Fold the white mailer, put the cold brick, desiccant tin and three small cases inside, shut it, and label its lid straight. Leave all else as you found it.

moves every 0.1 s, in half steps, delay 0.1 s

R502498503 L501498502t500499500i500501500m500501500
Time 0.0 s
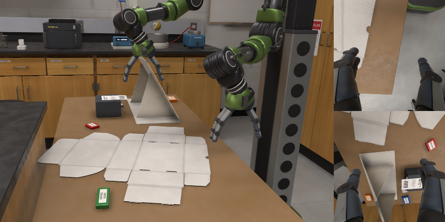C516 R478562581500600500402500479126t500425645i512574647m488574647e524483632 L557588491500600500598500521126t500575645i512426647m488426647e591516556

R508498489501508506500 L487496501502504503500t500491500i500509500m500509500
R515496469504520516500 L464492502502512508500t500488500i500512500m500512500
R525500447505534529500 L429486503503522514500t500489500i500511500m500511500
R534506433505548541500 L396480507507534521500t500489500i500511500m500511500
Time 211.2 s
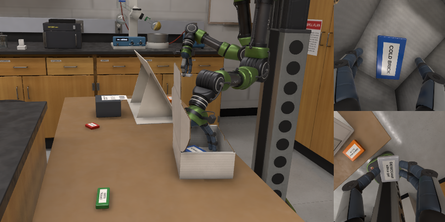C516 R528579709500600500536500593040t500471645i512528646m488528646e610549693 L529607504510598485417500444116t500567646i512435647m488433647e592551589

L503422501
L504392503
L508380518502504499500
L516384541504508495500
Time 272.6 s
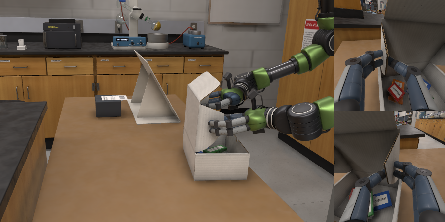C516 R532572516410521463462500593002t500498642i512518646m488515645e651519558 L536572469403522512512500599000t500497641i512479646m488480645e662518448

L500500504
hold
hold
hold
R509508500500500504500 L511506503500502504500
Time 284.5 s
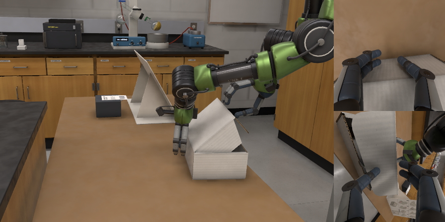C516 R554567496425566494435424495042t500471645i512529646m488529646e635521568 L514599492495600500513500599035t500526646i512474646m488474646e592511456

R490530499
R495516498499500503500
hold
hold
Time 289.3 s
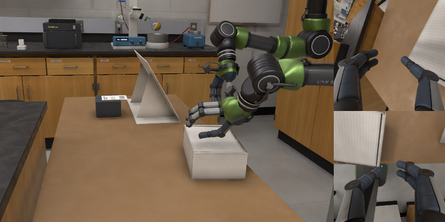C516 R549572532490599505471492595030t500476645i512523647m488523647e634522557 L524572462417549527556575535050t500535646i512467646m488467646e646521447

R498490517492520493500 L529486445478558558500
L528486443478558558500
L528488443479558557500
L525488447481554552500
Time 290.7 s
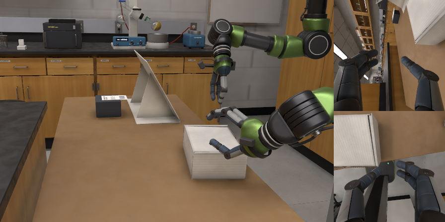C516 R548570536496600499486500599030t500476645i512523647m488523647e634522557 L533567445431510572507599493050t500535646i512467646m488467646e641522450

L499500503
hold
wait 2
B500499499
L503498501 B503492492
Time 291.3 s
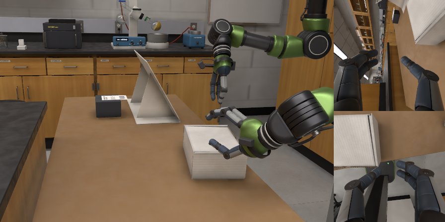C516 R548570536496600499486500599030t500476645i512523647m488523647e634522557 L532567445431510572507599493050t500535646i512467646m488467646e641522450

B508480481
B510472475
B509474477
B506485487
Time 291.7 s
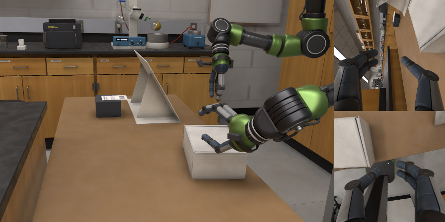C516 R547569547496600500491500600030t500476645i512523647m488523647e633522564 L527567457435510575507600493050t500535646i512467646m488467646e635522457

B506494492
B513494486
B524488475
B534481464
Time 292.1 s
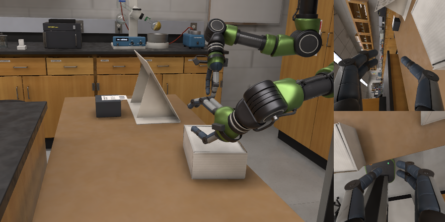C516 R545569557496600500495500600030t500476645i512523647m488523647e632522570 L521567469438510578506599492050t500535646i512467646m488467646e629522463

B542475455
B549470449
B553467444
B554466442
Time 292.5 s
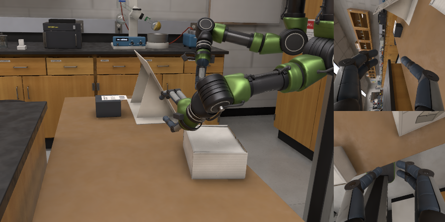C516 R533570581496600500508500600030t500476645i512523647m488523647e621522582 L498567496449510585506599491050t500535646i512467646m488467646e605522476

B553467442
B551468445
B547471449
B541476456
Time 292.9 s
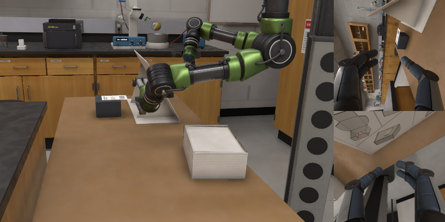C516 R524570615496600501526500597030t500476645i512523647m488523647e611522601 L475567537464510593504599490050t500535646i512467646m488467646e577522500

B533481465
B523486475
B513492486
hold
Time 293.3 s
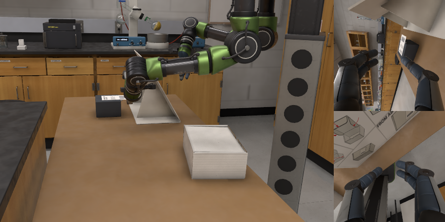C516 R521570638497600501536501593030t500476645i512523647m488523647e607522613 L463567566475511596503599490050t500535646i512467646m488467646e561522516

hold
hold
hold
hold
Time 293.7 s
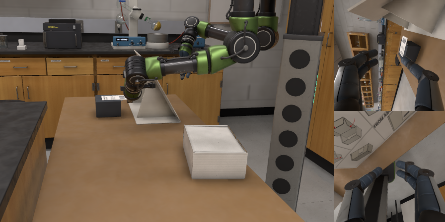C516 R522569638496600501537500593030t500476645i512523647m488523647e606522614 L464567567476510596503599490050t500535646i512467646m488467646e560522518

hold
hold
hold
hold
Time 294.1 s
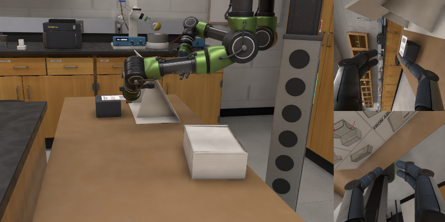C516 R521570639497600501537500593030t500476645i512523647m488523647e606522614 L463567568476511596503599490050t500535646i512467646m488467646e560522518

hold
hold
hold
hold
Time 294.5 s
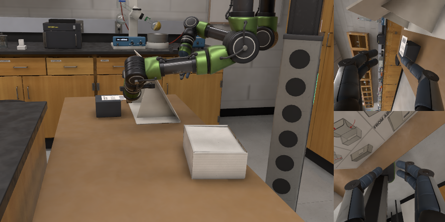C516 R521569638496600501537500593030t500476645i512523647m488523647e606522614 L463567567476510596503599490050t500535646i512467646m488467646e560522518

L501512513t500495500i500504501m500504501
L498526529
L493548552t500495500i500505500m500505500
L489564570t500495500i500505500m500505500
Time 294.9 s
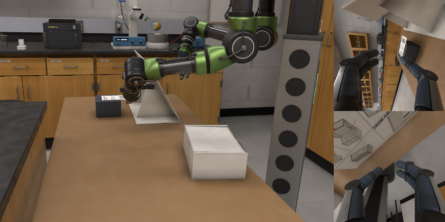C516 R521570638496600501537500593030t500476645i512523647m488523647e606522614 L463569569476510596503599490045t500532646i512469647m488470647e559522518

L488578585t500495499i500504499m500504499
L488582589500498500500t500497500i500503500m500503500
L488580589t500494499i500504499m500504499
L489572586t500501500i500500501m500500501
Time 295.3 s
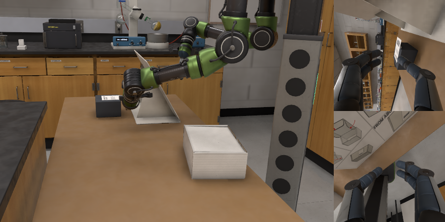C516 R521570638496600501537500593030t500476645i512523647m488523647e606522614 L460581582476510596503600491035t500526645i512474646m488474646e551522518

L488556582t500501500i500500501m500500501
L489540575i500499500m500499500
L489526566
L492516555
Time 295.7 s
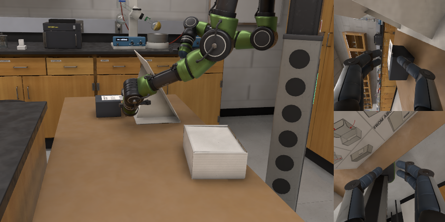C516 R521570638496600501537500593030t500476645i512523647m488523647e606522614 L458591596475510596503600491034t500526645i512475647m488475647e541521521

L495508537
hold
hold
hold
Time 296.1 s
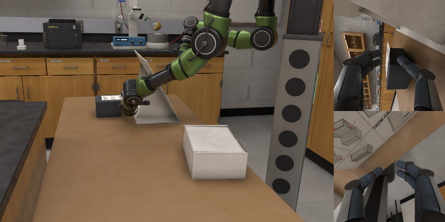C516 R521570638496600501537500593030t500476645i512523647m488523647e606522614 L457593603475510596503600490034t500526645i512475646m488475646e536520524

hold
L498500513t500496500i500504500m500504500
L494500526
L492498539t500496500i500504500m500504500
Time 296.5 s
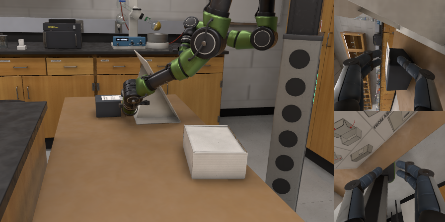C516 R521570638496600501537500593030t500476645i512523647m488523647e606522614 L457593604475510596503599490031t500525645i512476646m488476646e535520525

L492498543t500496500i500504500m500504500
L493498541t500496500i500504500m500504500
L494498538t500496500i500504500m500504500
L496498525t500496500i500504500m500504500
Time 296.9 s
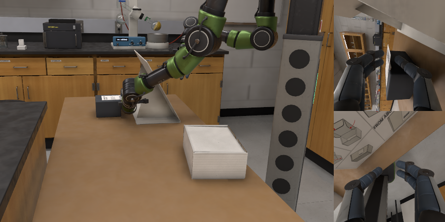C516 R521570638496600501537500593030t500476645i512523647m488523647e606522614 L455593611475510596503599490022t500520645i512481646m488481646e531519528

Lt500496500i500504500m500504500
Lt500496500i500504500m500504500
Lt500496500i500504500m500504500
Lt500496500i500504500m500504500
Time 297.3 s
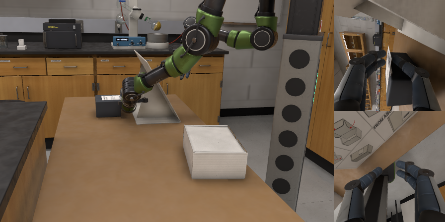C516 R521570638496600501537500593030t500476645i512523647m488523647e606522614 L454593613475510596503599490013t500515645i512485646m488486646e529518530

Lt500496500i500504500m500504500
Lt500496500i500504500m500504500
Lt500496500i500504500m500504500
Lt500496500i500504500m500505500
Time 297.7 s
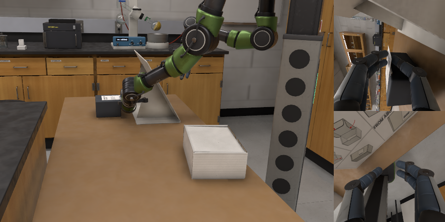C516 R521570638496600501537500593030t500476645i512523647m488523647e606522614 L454593613475510596503599490004t500511645i512490646m488490646e529518530

Lt500496500i500504500m500505500
Lt500496500i500505500m500504500
Lt500495498i500504498m500504498
Lt500485492i500511494m500512494
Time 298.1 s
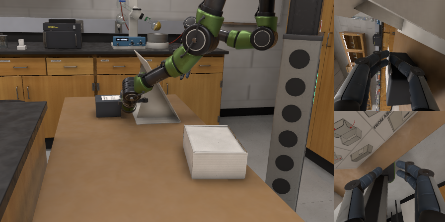C516 R521570638496600501537500593030t500476645i512523647m488523647e606522614 L455593613475510596503599490000t500508646i512493647m488492647e529518530

Lt500476485i500518490m500519489
Lt500475483i500520489m500520488
Lt500475484i500521489m500521489
L506498499t500476485
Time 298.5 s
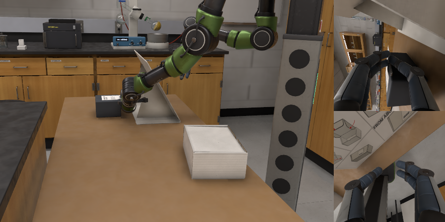C516 R521570639496600501537500593030t500476645i512523647m488523647e606522614 L454593614475510596503599490000t500505644i512494646m488494646e529518530

L513498499t500477486
L521498500
L527498503
L525496504
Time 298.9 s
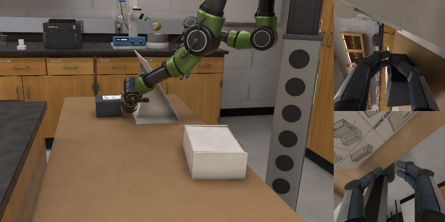C516 R521570638496600501537500593030t500476645i512523647m488523647e606522614 L456593614475510596503599490000t500505644i512494646m488494646e531518529

L524496505
L522488502
L517472497
L515454485
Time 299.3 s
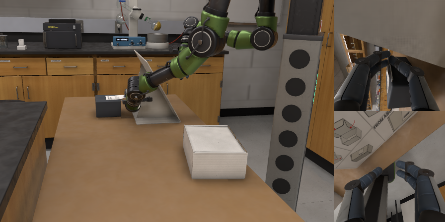C516 R521570638496600501537500593030t500476645i512523647m488523647e606522614 L460592614475510596503599490000t500505644i512494646m488494646e534519528

L508434468
L505426447
L504426429
L505432410
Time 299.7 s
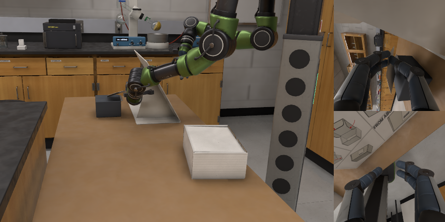C516 R521570638496600501537500593030t500476645i512523647m488523647e606522614 L461582609475511596503599490000t500505644i512494646m488494646e543521523

L505440394
L506450384
L507458377
L508466374
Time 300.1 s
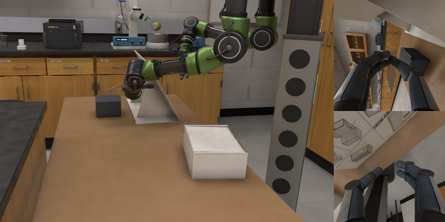C516 R521570638496600501537500593030t500476645i512523647m488523647e606522614 L461573592475511596503599490000t500505644i512494646m488494646e553522518

L509470372501500502500
L510476382
L509482401
L508488432
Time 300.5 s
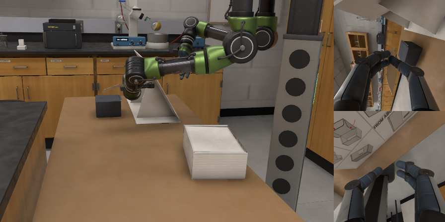C516 R521570638496600501537500593030t500476645i512523647m488523647e606522614 L463568571475511596503599490000t500505644i512494646m488494646e559522517

L504492461
hold
hold
hold
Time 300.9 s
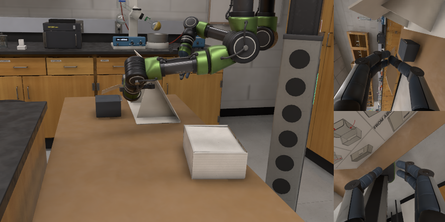C516 R521570638496600501537500593030t500476645i512523647m488523647e606522614 L463567565475510596503599490000t500505644i512494646m488494646e560522518

hold
B498501501
B491504504
B482508509
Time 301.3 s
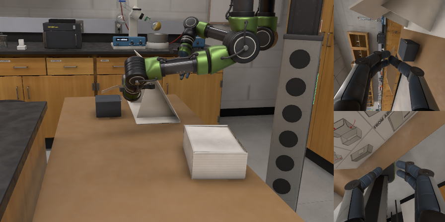C516 R521570638497600501537500593030t500476645i512523647m488523647e606522614 L463567564475510596503599490000t500505644i512494646m488494646e560522518

B472513513
B463517517
B456520521
B450522524
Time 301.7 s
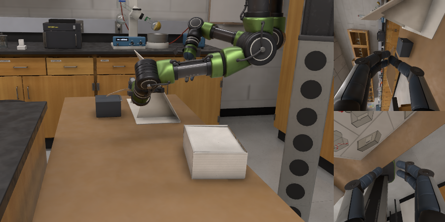C516 R528570623496600501532500595030t500476645i512523647m488523647e613522605 L473567547470510595503599490000t500505644i512494646m488494646e570522507

B445525526
B441526528
B439526529
B439527530
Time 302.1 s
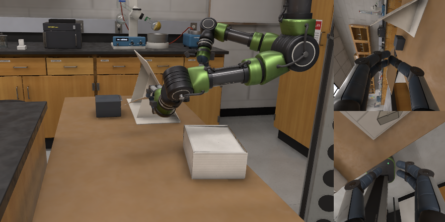C516 R541570597496600501525500597030t500476645i512523647m488523647e626522587 L492567517463510592504599490000t500505644i512494646m488494646e591522486

B441527529
B444525527
B448523525
B453521522
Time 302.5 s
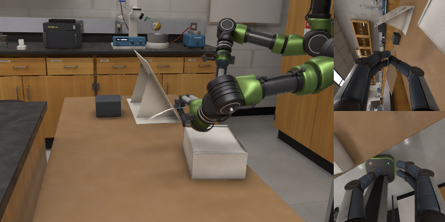C516 R556569571496600501516500599030t500476645i512523647m488523647e642522568 L515567487455510589504599491000t500505644i512494646m488494646e617522464

B461518519
B469514515
B478510511
B487506506
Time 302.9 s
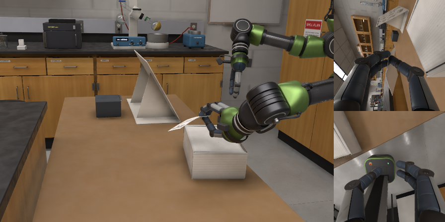C516 R568569556496600501511500599030t500476645i512523647m488523647e654522556 L531567469450510586505600491000t500505644i512494646m488494646e635522451

Lt500478487i500521489m500521489 B495504503
B496512505
B493527511
B489540516
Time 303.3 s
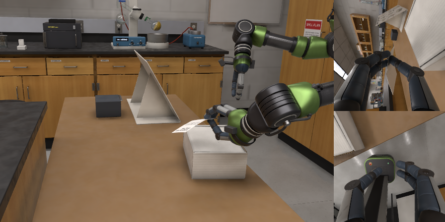C516 R568570551496600499509501600030t500476645i512523647m488523647e657522552 L533567464449511585505599490000t500505644i512494646m488494646e639522447

B486546518
B486545518
B489536515
B494521509
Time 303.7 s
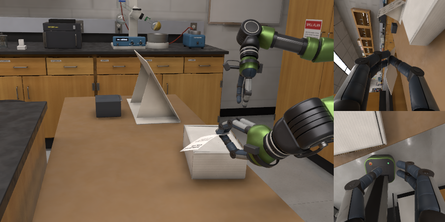C516 R569569523496600501504499600030t500476645i512523647m488523647e657522533 L538567434444510582506600492000t500505644i512494646m488494646e644522427

hold
hold
hold
hold
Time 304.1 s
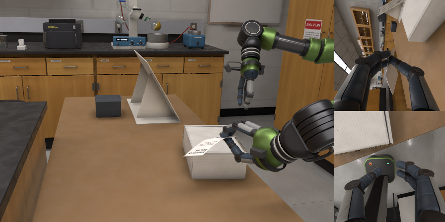C516 R568570522496600499503501600030t500476645i512523647m488523647e656522527 L539567433444511582506599491000t500505644i512494646m488494646e646522421

hold
hold
hold
hold
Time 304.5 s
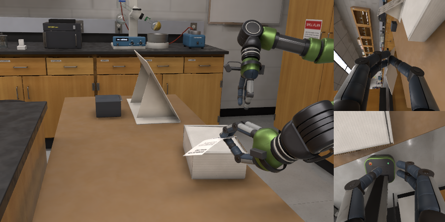C516 R569569520496600500503500600030t500476645i512523647m488523647e656522527 L539567431443510582506599492000t500505644i512494646m488494646e646522421

hold
hold
hold
hold
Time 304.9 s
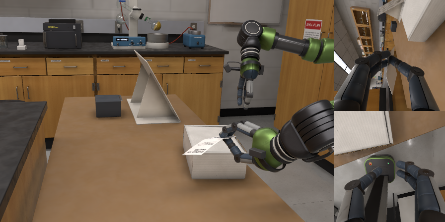C516 R568570521496600500503500600030t500476645i512523647m488523647e656522527 L539567432443510582506599491000t500505644i512494646m488494646e646522421

hold
R502502499 L502502499
R501516502e498516501 L501514502e500516500
R501534502e498534501 L501532502e500534500
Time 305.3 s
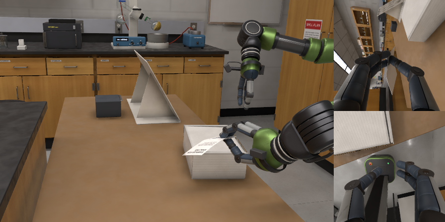C516 R568570521496600500503500600030t500476645i512523647m488523647e656522527 L539567432443510582506599492000t500505644i512494646m488494646e646522421

R503550501e500550500 L501550502e500550500
R502560499e500556500 L502560499e497556499
R502562499e500556500 L502562499e497556499
R502554499e500556500 L502554499e500556500
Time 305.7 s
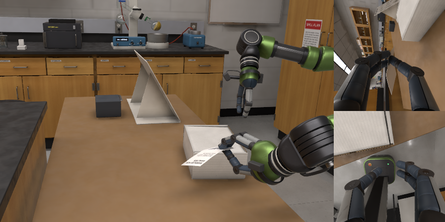C516 R568578521496600500503500600030t500476645i512523647m488523647e656528527 L539576432443510582506599491000t500505644i512494646m488494646e646528421

R503538501e500548500 L502538499e503548501
hold
hold
hold
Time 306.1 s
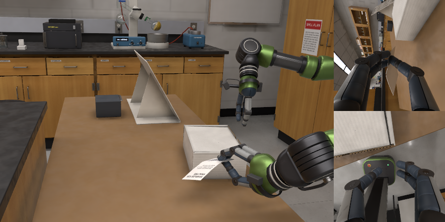C516 R568584521496600500503500600030t500476645i512523647m488523647e656536527 L539582432443510582506599491000t500505644i512494646m488494646e646536421

hold
Rt500503500i500496500m500496500 L504488519502506499500
Rt500504500i500494500m500495500 L505474538504512495500
Rm500495500 L508454564507522492500
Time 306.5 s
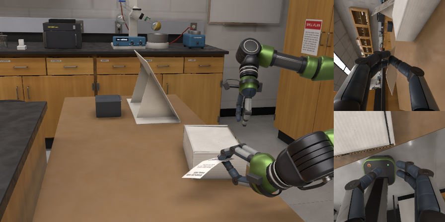C516 R568584521496600500503500600028t500477645i512522647m488522647e656537527 L539581433445510583506599492000t500505644i512494646m488494646e646536421

Rt500504501i500495500m500495500 L512444583510528490500
Rt500501500i500498500m500498500 L514446600510532490500
Rt500507498i500494498m500494498 L515458609511532487500
Rt500503499i500498499m500498499 L516474615511534487500
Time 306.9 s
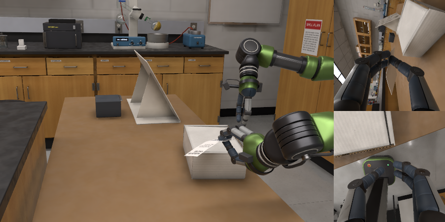C516 R568584521496600500503500600019t500481645i512517647m488517647e656537527 L541573447458509590511599495000t500505644i512494646m488494646e645537420

Rt500507498i500495498m500495498 L516488619511534487500
Rt500499500i500501500m500500501 L517496621512534489500
R498498501t500498501i500502501m500502501 L518498623512532489500
R487488505 L517498621512532489500
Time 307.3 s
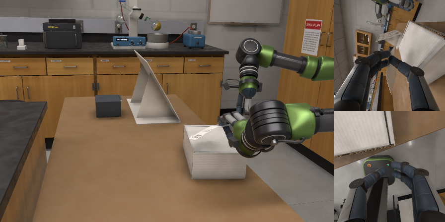C516 R568584521496600500503500600011t500485644i512513645m488514646e656537527 L543571467476505597517598499000t500505644i512494646m488494646e640537418

R470474512 L515500618511530487500
R446462519500504500500 L512506603508524486500t500479488i500521488m500522488
R427458520500508500500 L507514586506514485500
R408466512500520500500 L502520565502506483500
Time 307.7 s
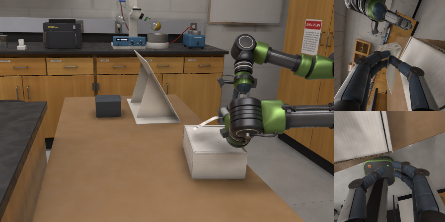C516 R563580523496600500504500600015t500483645i512515647m488516646e652537528 L546571485492500600525597502000t500505644i512494646m488494646e631536419

R396478503500530500500 L499524548502502478500
R389488493500538500500 L499524531501500472500
R385492491500542500500 L499524514502500467500
R389494486501542502500 L497520504503500460500
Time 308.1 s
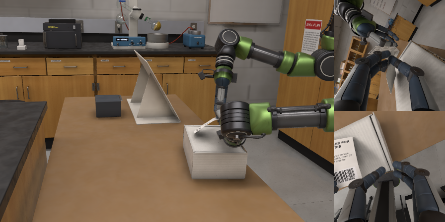C516 R545577524497600500521500598016t500483645i512515647m488516646e637536530 L546575493493500600537593502000t500505644i512494645m488494646e625536421

R398496481501538502500 L497516499503500457500
R425500468501528502500 L497510499502500455500
R454502455499518503500 L499510498502502455500
R478506444499512503500 L500508500502502455500
